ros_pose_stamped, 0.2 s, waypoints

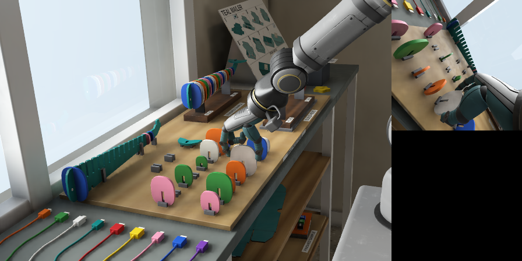R 398 -47 60, 0 -26 -97, 100 0 0, 33, tips 13 7 105, 13 69 105, 5 36 57. Base. Camera 52 847 457, 42 -84 -34, -90 -43 -6
pose: {position: {x: 0.3982, y: -0.0465, z: 0.0601}, orientation: {x: 0.702, y: 0.700, z: -0.092, w: 0.091}}
gripper: {position: 0.0333}
thumb: {thumb_x: 0.0126, thumb_y: 0.0069, thumb_z: 0.1046}
index: {index_x: 0.0130, index_y: 0.0693, index_z: 0.1052}
middle: {middle_x: 0.0050, middle_y: 0.0364, middle_z: 0.0565}
base: {forward: 0.0000, left: 0.0000, turn_left: 0.000}

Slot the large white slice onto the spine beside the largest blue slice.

pose: {position: {x: 0.4085, y: -0.0477, z: 0.0842}, orientation: {x: 0.701, y: 0.701, z: -0.090, w: 0.090}}
gripper: {position: 0.0194}
thumb: {thumb_x: 0.0137, thumb_y: 0.0263, thumb_z: 0.1025}
index: {index_x: 0.0148, index_y: 0.0506, index_z: 0.1023}
middle: {middle_x: 0.0050, middle_y: 0.0364, middle_z: 0.0542}
base: {forward: 0.0004, left: 0.0009, turn_left: 0.000}
